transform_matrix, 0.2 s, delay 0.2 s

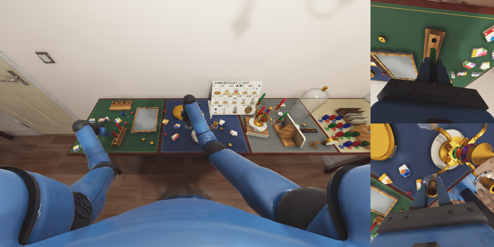R 616 -29 961, 0 -1 -100, -62 -79 0, 26. L 556 545 922, 34 -4 -94, 11 99 0, 18. Base. Head -1 54. Camera 103 0 1681, 58 -1 -81, -1 -100 0
right matrix: 0.786 -0.619 0.004 0.616 -0.619 -0.786 -0.006 -0.029 0.007 0.002 -1.000 0.961; gripper: 0.026
left matrix: -0.935 0.107 0.338 0.556 0.101 0.994 -0.036 0.545 -0.340 0.000 -0.941 0.922; gripper: 0.018
base: 0.000 0.000 0.000
head: -0.010 0.950

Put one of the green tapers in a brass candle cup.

right matrix: 0.019 -1.000 -0.001 0.616 -1.000 -0.019 -0.001 -0.030 0.001 0.001 -1.000 0.959; gripper: 0.022
left matrix: -0.935 0.107 0.337 0.556 0.101 0.994 -0.036 0.545 -0.339 0.000 -0.941 0.922; gripper: 0.012
